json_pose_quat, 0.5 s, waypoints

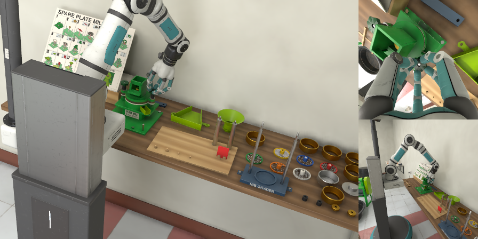R 537 -69 160, -6 32 -95, -33 -90 -28, 23, tips 0 -17 142, 21 -9 144, 13 19 145, -13 14 144, -10 -12 149. Base. Camera -1106 -655 1119, 82 22 -53, 34 -93 13
{"arm": {"position": [0.537, -0.069, 0.160], "rotation": [0.154, -0.974, 0.158, 0.056], "gripper": 0.023, "thumb": [0.000, -0.017, 0.142], "index": [0.021, -0.009, 0.144], "middle": [0.013, 0.019, 0.145], "ring": [-0.013, 0.014, 0.144], "little": [-0.010, -0.012, 0.149]}, "base": [0.000, 0.000, 0.000]}

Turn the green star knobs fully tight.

{"arm": {"position": [0.537, -0.068, 0.152], "rotation": [0.149, -0.974, 0.160, 0.055], "gripper": 0.014, "thumb": [0.000, -0.021, 0.144], "index": [0.019, -0.006, 0.144], "middle": [0.012, 0.016, 0.144], "ring": [-0.009, 0.011, 0.143], "little": [0.001, 0.001, 0.142]}}
